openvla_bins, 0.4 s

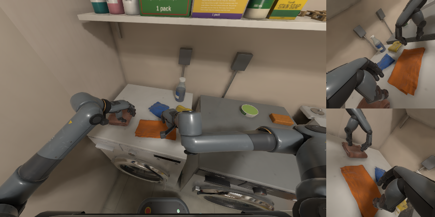R 21 84 554, -5 60 80, -36 -76 55, 35, tips 17 21 124, 26 73 125, 6 73 125, -15 73 121. L -185 45 580, 9 62 78, -64 64 -43, 35, tips 17 -21 124, 26 -73 125, 6 -73 125, -15 -73 121. Base. Head 0 46. Camera 1416, 0 -70 -72

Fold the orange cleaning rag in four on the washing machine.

118 127 137 120 98 90 105 128 128 128 128 128 128 128 128 128 128 128 128 110 111 139 125 149 157 110 128 128 128 128 128 128 128 128 128 128 128 128 128 128 128 128 128
